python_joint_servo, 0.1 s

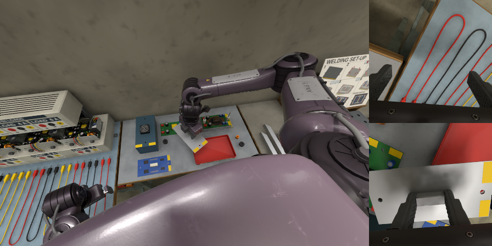R joints 79 46 -102 110 -73 -15 46, 400 -178 135, 0 -1 -100, -96 -29 0, 39. L joints -40 11 2 137 12 -92 5, 278 290 132, 10 15 -98, -18 97 13, 110. Torso joints 870. Base. Camera 118 -27 747, 49 -21 -85, -39 -92 0
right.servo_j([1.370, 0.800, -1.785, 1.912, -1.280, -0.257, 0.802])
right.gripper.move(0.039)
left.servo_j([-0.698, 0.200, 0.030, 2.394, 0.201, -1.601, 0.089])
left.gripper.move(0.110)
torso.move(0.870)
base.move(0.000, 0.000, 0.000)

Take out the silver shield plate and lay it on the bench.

right.servo_j([1.283, 0.689, -1.780, 1.863, -1.253, -0.327, 1.049])
right.gripper.move(0.031)
left.servo_j([-0.698, 0.199, 0.030, 2.394, 0.201, -1.601, 0.088])
